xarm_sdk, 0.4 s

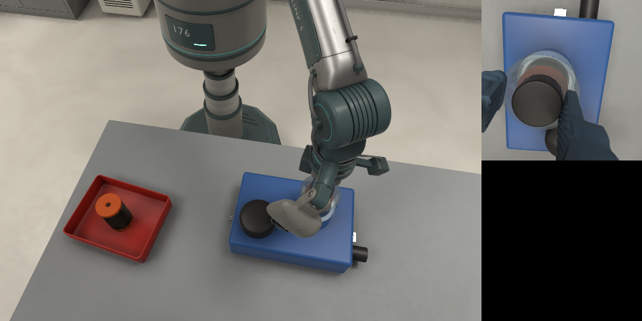R 572 465 195, 0 1 -100, 100 -5 0, 53. Base. Camera 877 441 790, -48 -20 -85, -35 94 -3
arm.set_servo_cartesian([571.8, 464.6, 195.5, -179.9, -0.3, 86.9])
arm.set_gripper_position(500)
base.move(0.0, 0.0, 0.0)

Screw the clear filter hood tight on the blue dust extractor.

arm.set_servo_cartesian([565.9, 484.8, 194.8, -180.1, -0.1, 138.1])
base.move(-0.1, -0.1, 0.0)
